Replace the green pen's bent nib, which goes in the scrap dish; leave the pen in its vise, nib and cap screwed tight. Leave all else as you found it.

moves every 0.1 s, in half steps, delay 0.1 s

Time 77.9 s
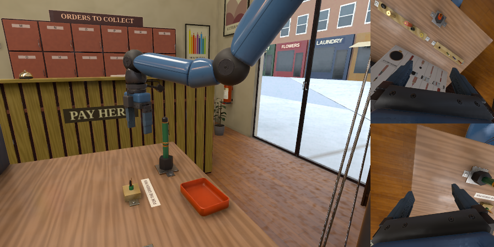C515 R461556427500600500570500429094e532502391 L511509235500600500570500429094e582476264

hold
B500498497
B499494488
B497488475
B495482463
B494476453
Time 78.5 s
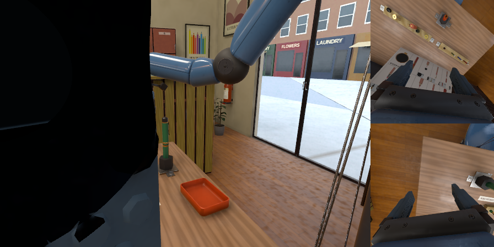C515 R465555441500600501565501424094e533502401 L502510246500600501565501424094e574476271

B493472444
R499504506 B492468436
B491466430
B490464426
L504496500 B489464424
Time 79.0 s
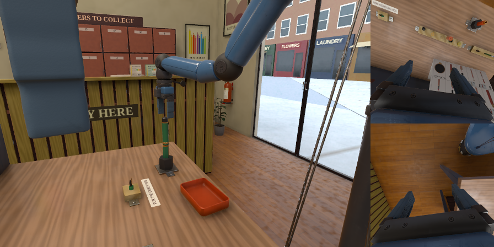C515 R485556496500600500544500410094e542502440 L473510298500600500545500410094e549476303

B489464425
B490465427
B491467431
B492470438
B494473446
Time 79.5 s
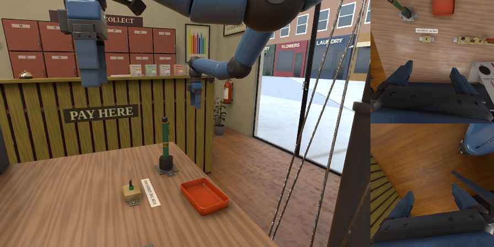C515 R523556547500600500519500402094e562502477 L458509360500600500519500402094e532476344

B495478455
B496484466
B497490478
B499495490
hold
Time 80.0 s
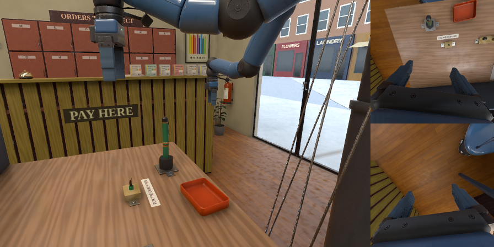C515 R543556565500600500507500400094e574502491 L457509386500600499508499400094e529476362

hold
hold
hold
hold
hold
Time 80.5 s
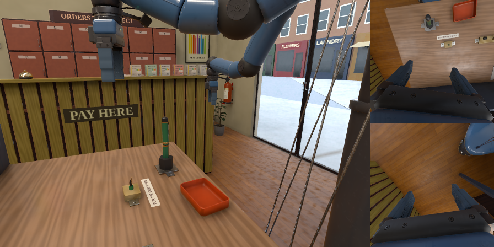C515 R542556564500600500508500400094e573502490 L457509384500600500508500400094e529476361

hold
hold
hold
R496490484500514500463 L503502496503514508460
R490480469502530500500 L507504495504528516460
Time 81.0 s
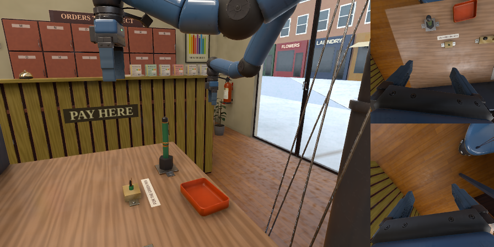C515 R542555563500600500503500400094e574502490 L457509385498600501503501400094e530478361

R484466450502536502500 L515506492502532516460
R480454432500536502500 L519506488499534512500
R477446422500536502500 L522510483499538510460
R472444419502536504500 L526514481499540510462
R472446417509538509500 L530518478497542510500
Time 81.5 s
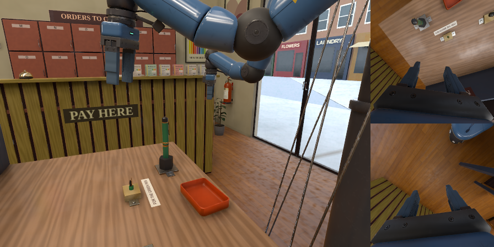C515 R536543545498600503469502405057e575508477 L462512381486599504469500405054e539489357

R472446417514540516500 L534518478495544511500
R472448415515542520500 L538518477493544509500
R474452415513542521500 L538518477493546507500
R471464411507542521500 L536518478491548507500
R469474407499540522500 L535518476491548507500
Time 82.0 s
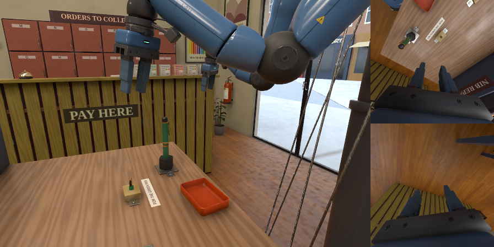C515 R529530521485597519434504425057e581514458 L472517375480598506432490427036e550499352

R467486405492540519500 L535518476489550505500
R466496403488538516500 L536518478489550505500
R466500403486538514500 L536518478489550505500
R466500403483538512500 L536518478486552504500
R468500401483536512500 L536518478486552504500
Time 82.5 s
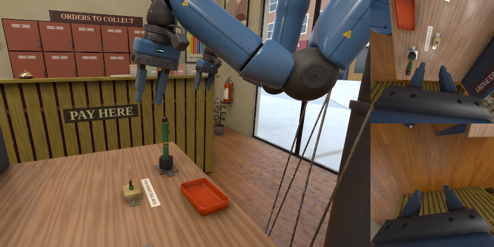C515 R520528495478596516412487455057e588516449 L482522369477597506407480469036e561506348

R468502401481536512500 L535518476488552503500
R466500403481536510500 L535518476486552502500
R466500403481534508500 L536518478486552502500
R466500401479534507500 L536518478486552502500
R466502401479534507500 L535518476488552499500
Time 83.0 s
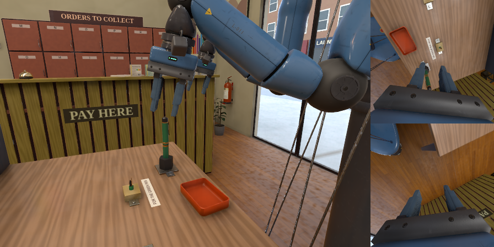C515 R511528468474596508404474490057e591516446 L492527362478597505405477520036e572511344

R466500403480534504500 L535518476488552499500
R466500401480534502500 L536518478488550499500
R464500402480532500500 L536518478488548499500
R466500401480532500500 L535518476488548499500
R466500401480534498500 L533518476488546499500
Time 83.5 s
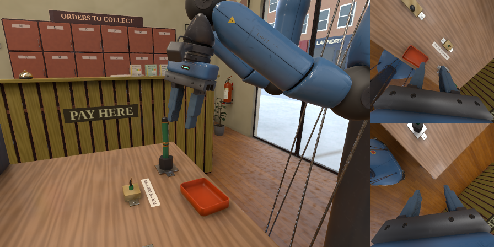C515 R502528442473596500407474525057e585515445 L501532356480598504425482563036e582514341

R466500401481534496500 L534516478490544497500
R466500401483532496500 L530516480492544497500
R466500401485530494500 L526514483492542497500
R466500401485530492500 L524512485492540497500
R466500403487530491500 L520512485492538499500
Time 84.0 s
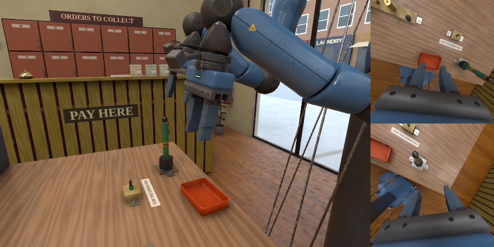C515 R493528415477597493418484556057e571513439 L509536350484599502456491589036e589515340

R470502413491530491500 L517508488494538499500
R475504428493532491500 L515506490494536499500
R482508450493532491500 L511504495494532499500
R490510469495530491500 L508504497494528499500
R496506486497520494500 L504502500496518500500
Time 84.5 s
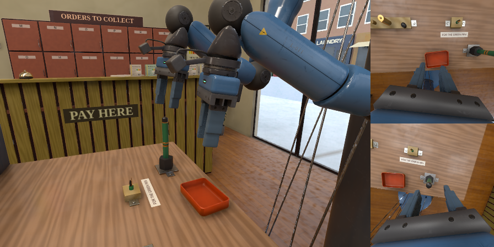C515 R487530398484598493438495578057e561509431 L513538348485599502487497599036e593515339

L502500500
hold
hold
hold
hold
R500514498502500496480
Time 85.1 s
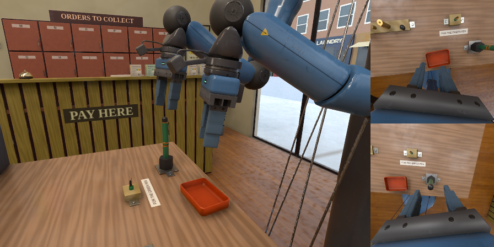C515 R487530397484599493440496580057e561509431 L513538348485599501490497599036e593515339

R497528494505500489500
R497542492508498481500
R497554492510498479500
R500562496506498485500
R500560498503500494500
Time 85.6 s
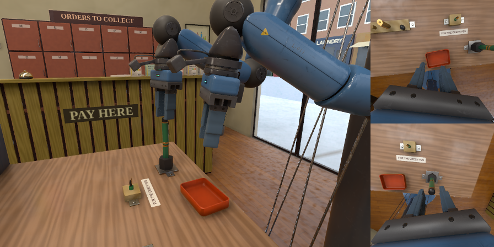C515 R487541396498600499439500579037e557507429 L513538348485599501490497599036e593515339

R502554500502500498500
R502546502
R502534502
R500522500
R500510498
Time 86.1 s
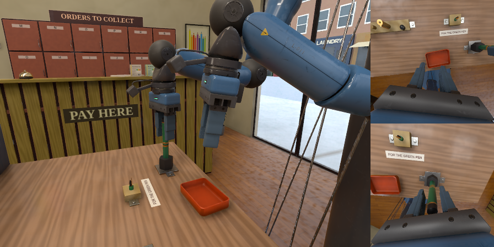C515 R487553396500600500439500579037e558507429 L513538348485599501490497599036e593515339

hold
hold
R500498500500500500463
R500500502
hold
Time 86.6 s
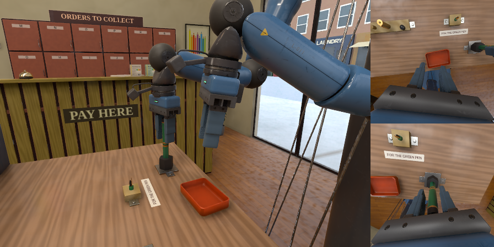C515 R487554396500600500439500579036e558508430 L513538348485599501490497599036e593515339

R500500500
hold
hold
hold
hold
R500500500500454500500
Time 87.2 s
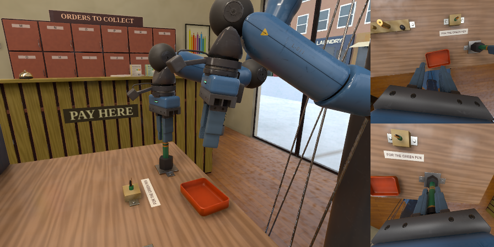C515 R487554396500600500439500579018e558507430 L513538348485599501490497599036e593515339

R500500500500408500500
R500500500498392500500
R500500500500390500500
R500500500500390500500
R500500500500390500500
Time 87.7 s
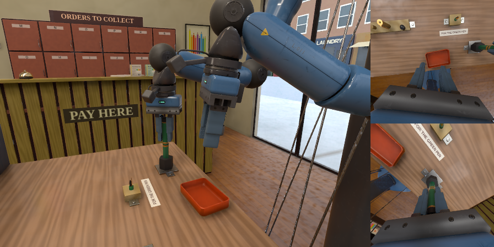C515 R487554396500600500400500495018e558508430 L513538348485599501490497599036e593515339

R500500500500390500500
R498500500500390500500
R498500500500390500500
R498500500500390500500
R498500500500390500500
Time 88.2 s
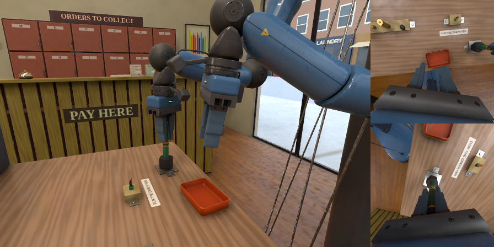C515 R487554396500600500454500411018e558508430 L513538348485599501490497599036e593515339

R498500500500390500500
R498500498500390500500
R498500498500390500500
R498500498500390500500
R498500498500390500500
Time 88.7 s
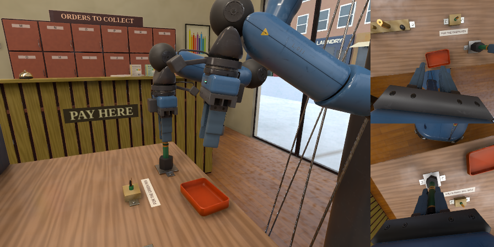C515 R487554396500600500554500416018e558507430 L513538348485599501490497599036e593515339

R498500498498390500500
R498500498498390500500
R500500498500390502500
R500500498500390502500
R500500498500390500500
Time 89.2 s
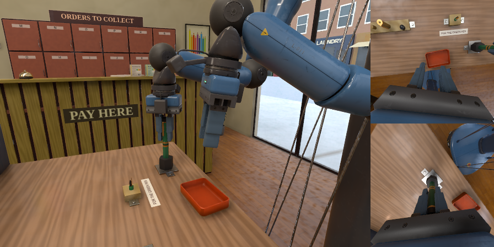C515 R487554396500600500600500504018e558508430 L513538348485599501490497599036e593515339

R500500498498390500500
R500500498498390500500
R500500498500390500500
R500500498500390500500
R500500498498390500500
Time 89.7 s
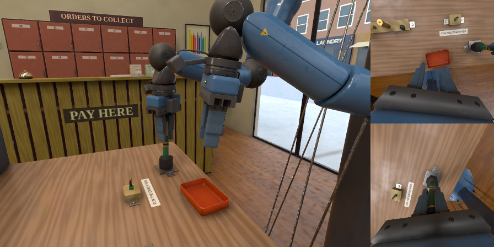C515 R487554396500600501546499589018e558507429 L513538348485599501490497599036e593515339

R500500498498390500500
R500500498500396500519
R500500500500436500500
R500500500498478500500
hold
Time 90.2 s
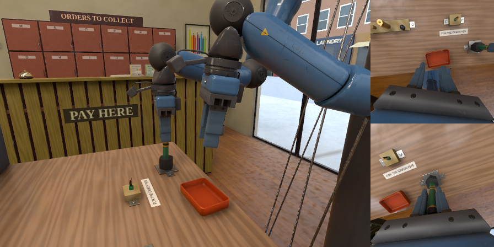C515 R487554396500600500478500597036e558508430 L513538348485599501490497599036e593515339

hold
hold
hold
hold
hold
R500500500500544500500
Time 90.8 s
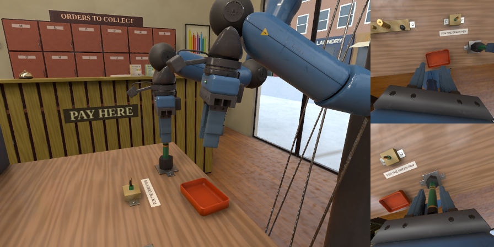C515 R487554396500600500478500597037e558508430 L513538348485599501490497599036e593515339

R500500500500586500500
R500500500500600500500
R502500500500602500500
R502500500500602500500
R500498500500602500500
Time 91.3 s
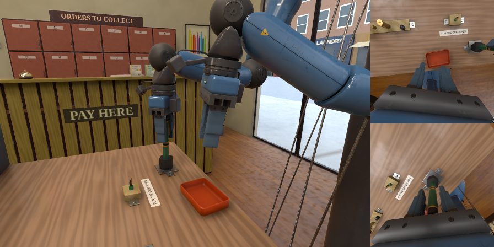C515 R487554396500600500555500584037e558508430 L513538348485599501490497599036e593515339

R500498500500602500500
R500500500500602500500
R500500500500602500500
R500500500500602500500
R500500500500602500500
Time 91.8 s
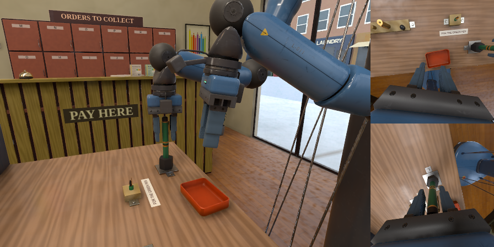C515 R487554396500600500600500502037e558508430 L513538348485599501490497599036e593515339

R500500500500602500500
R500498500500602500500
R500498500500602500500
R500500500498602500500
R502500500498602500500
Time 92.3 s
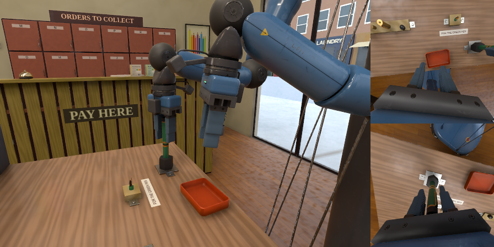C515 R487554396500600500558500419037e558508430 L513538348485599501490497599036e593515339

R502498500500602500500
R500500500500602498500
R500500500500600500500
R500500500500592500463
R500498500500558500500
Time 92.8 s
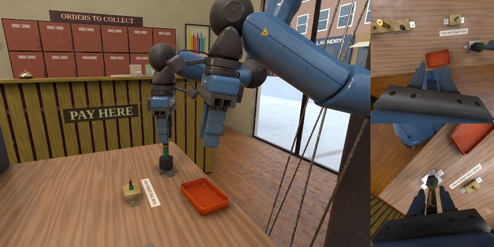C515 R487554396500600500467500405037e558508430 L513538348485599501490497599036e593515339

R500498500500524500500
hold
hold
hold
hold
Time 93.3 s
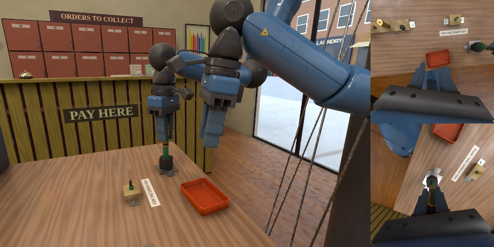C515 R487554396500600500450500413018e558507429 L513538348485599501490497599036e593515339

hold
R500500500500456500500
R500500500498414500500
R500500500498400500500
R500500500500398500500
R500500498500398500500
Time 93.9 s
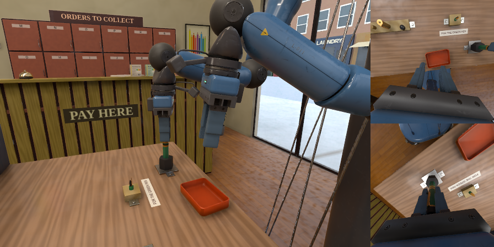C515 R487554396500600500519500402018e558507430 L513538348485599501490497599036e593515339

R500500498500398500500
R500500500500398500500
R500500500500398500500
R500500500498398500500
R500500500498398500500
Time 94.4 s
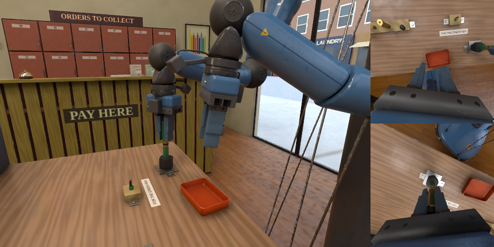C515 R487554396500600500592500460018e558507430 L513538348485599501490497599036e593515339

R500500500500398502500
R500500498500398502500
R500500500500398500500
R498500500500398500500
R498500500500398500500
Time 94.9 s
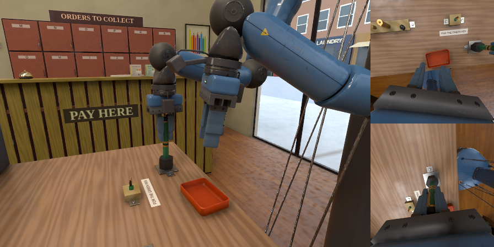C515 R487554396500600500585500553018e558508430 L513538348485599501490497599036e593515339

R498500500500398500500
R498500500498398500500
R498500498498398500500
R498500498500398500500
R500500498500404500519
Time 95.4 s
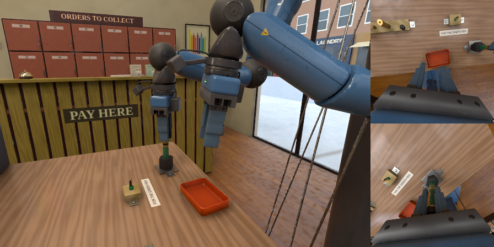C515 R487554396500600500504500600018e558507429 L513538348485599501490497599036e593515339

R500500498498440500500
R500500500498478500500
hold
R500500500
hold
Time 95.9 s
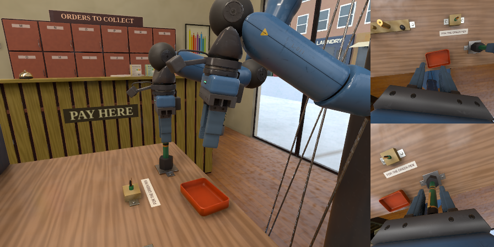C515 R487554396500600500477500597037e558508430 L513538348485599501490497599036e593515339

hold
hold
hold
hold
R500500500500546500500
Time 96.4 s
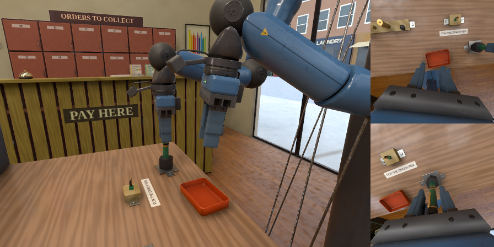C515 R487554396500600500478500597037e558507430 L513538348485599501490497599036e593515339

R500500500500590500500
R500500500500604500500
R500500500500606500500
R502498500502608500500
R502498500502608500500
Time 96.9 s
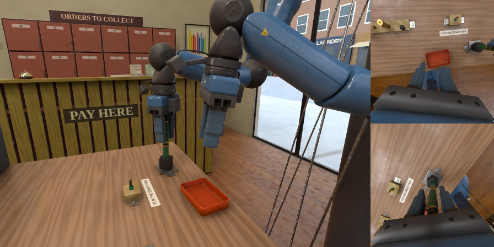C515 R487554396500600500566500575037e558508430 L513538348485599501490497599036e593515339

R500500500500606500500
R500500500500606500500
R500500500500606500500
R500498500500606500500
R500500500500606500500
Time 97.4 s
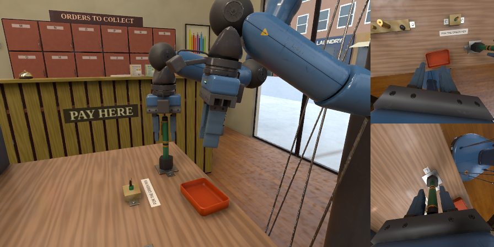C515 R487554396500600500599500484037e558507429 L513538348485599501490497599036e593515339

R500500500500606500500
R500500500500606500500
R500498500500608500500
R500498500500608500500
R500500500500606500500
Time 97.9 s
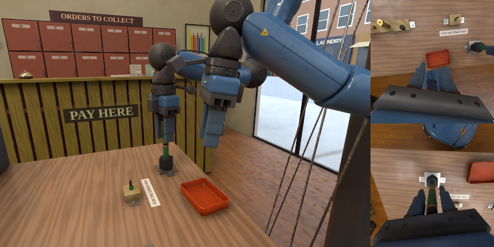C515 R487554396500600500539500408037e558507429 L513538348485599501490497599036e593515339

R502500500500606500500
R502500500500606500500
R500498500500606500500
R500498500500606502500
R500500500500606502500
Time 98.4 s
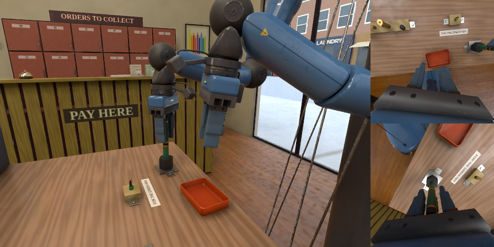C515 R487554396500600500443500418037e558507429 L513538348485599501490497599036e593515339

R500500500500608500500
R500500500500608500500
R500500500500606500500
R502500500498606500500
R500498500498606500500
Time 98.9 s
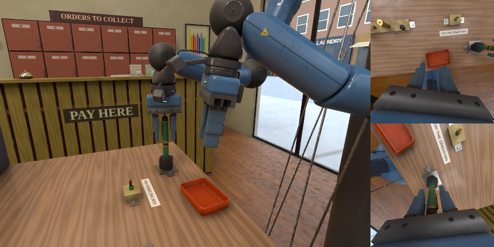C515 R487554396500600500400500505037e558507430 L513538348485599501490497599036e593515339

R500500500500604500500
R500500500500596500463
R500498500500560500500
R500498502500524500500
hold
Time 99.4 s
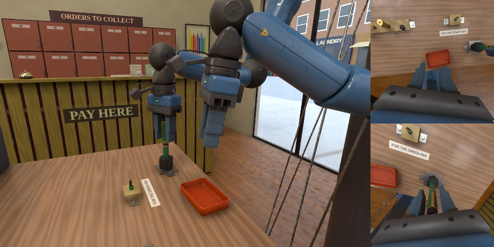C515 R487554396500600500426500567037e558507430 L513538348485599501490497599036e593515339

R502500500
hold
hold
R500500500
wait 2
R500500500500456500500
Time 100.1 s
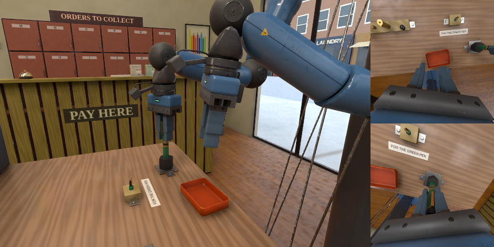C515 R487554396500600500426500567018e558508430 L513538348485599501490497599036e593515339

R500500500500410500500
R500500500500394500500
R500500500500394500500
R500500500500394500500
R500500500500394500500
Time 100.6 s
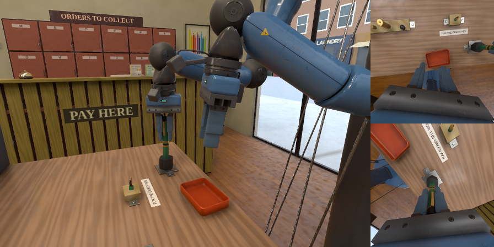C515 R487554396500600500402500480018e558508430 L513538348485599501490497599036e593515339

R498500500500394500500
R498500500500394500500
R498500500500394502500
R498500500500394502500
R498500500500392500500
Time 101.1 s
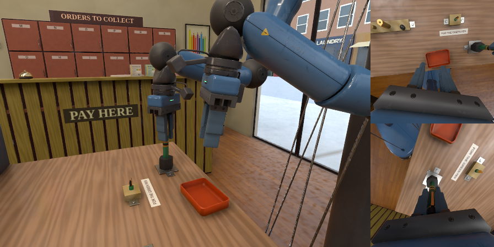C515 R487554396500600500465500406018e558508430 L513538348485599501490497599036e593515339

R498500500500392500500
R498500500500394502500
R498500498500394502500
R498500498500394500500
R498500500500394500500
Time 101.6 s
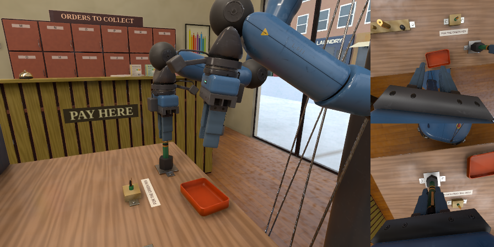C515 R487554396500600500561500421018e558507429 L513538348485599501490497599036e593515339

R500500500500392500500
R500500500500392500500
R500500500500394500500
R500500500500394500500
R500500500500394500500
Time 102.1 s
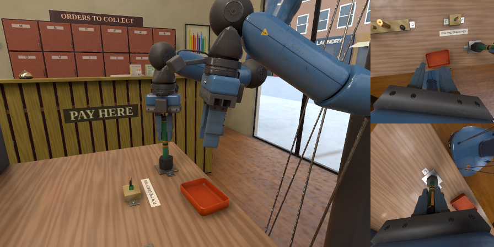C515 R487554396500600500599500510018e558507429 L513538348485599501490497599036e593515339

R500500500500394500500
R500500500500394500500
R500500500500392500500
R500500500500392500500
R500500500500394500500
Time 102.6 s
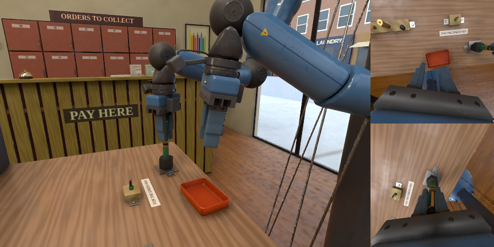C515 R487554396500600500544500590018e558507429 L513538348485599501490497599036e593515339

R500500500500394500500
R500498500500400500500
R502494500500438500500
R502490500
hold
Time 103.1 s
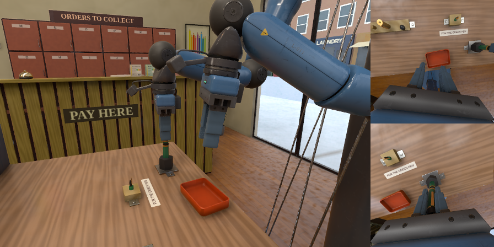C515 R487553396500600500478500598018e558507429 L513538348485599501490497599036e593515339

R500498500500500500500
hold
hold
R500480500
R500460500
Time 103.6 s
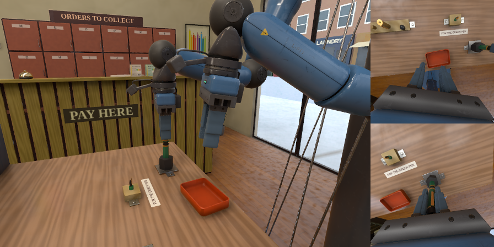C515 R487551396500600500478500598018e558507429 L513538348485599501490497599036e593515339

R500444500498500502500
R500438500498500502500
R502446500497500506500
R502462500495500511500
R502482502
